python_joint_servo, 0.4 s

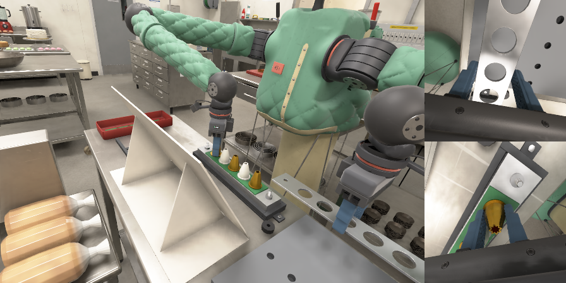R joints 99 20 -108 125 -92 72 -34, 513 83 900, 0 0 -100, -67 -75 0, 28. L joints 120 94 -121 134 88 -91 -47, 489 496 964, 0 0 -100, 100 5 0, 52. Torso joints 641. Camera 888 602 1273, -50 -73 -47, -84 53 7
right.servo_j([1.731, 0.346, -1.889, 2.187, -1.610, 1.264, -0.587])
right.gripper.move(0.028)
left.servo_j([2.103, 1.641, -2.112, 2.331, 1.528, -1.583, -0.819])
left.gripper.move(0.052)
torso.move(0.641)

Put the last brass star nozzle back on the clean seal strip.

right.servo_j([1.729, 0.345, -1.890, 2.187, -1.612, 1.263, -0.586])
right.gripper.move(0.044)
left.servo_j([2.104, 1.641, -2.111, 2.331, 1.530, -1.585, -0.818])
left.gripper.move(0.042)
